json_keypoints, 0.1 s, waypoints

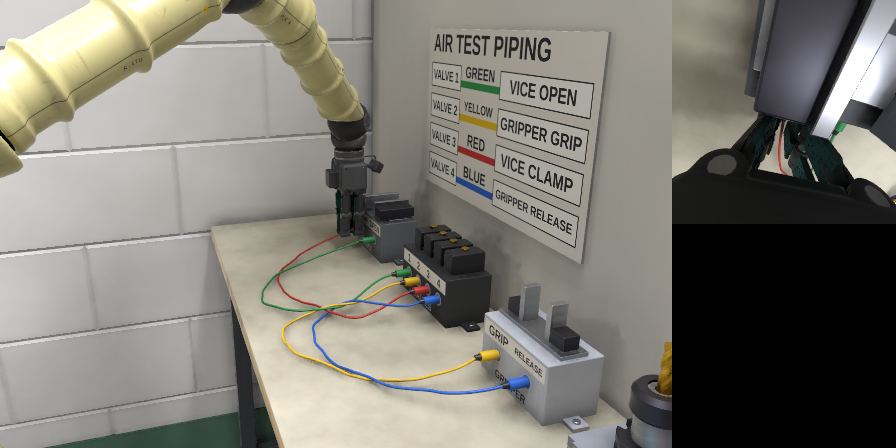R 888 0 50, 0 0 -100, -36 -93 0, 12. Base. Camera 95 -991 479, 57 76 -32, 79 -61 -1
{"arm": {"points": [887.0, 0.4, 170.2, 893.2, 15.5, 50.2, 881.8, -14.6, 50.2]}, "base": [0.0, 0.0, 0.000]}

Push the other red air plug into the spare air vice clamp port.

{"arm": {"points": [886.6, 0.4, 169.9, 894.3, 21.8, 49.8, 878.3, -21.5, 50.0]}, "base": [-0.5, 0.0, 0.000]}
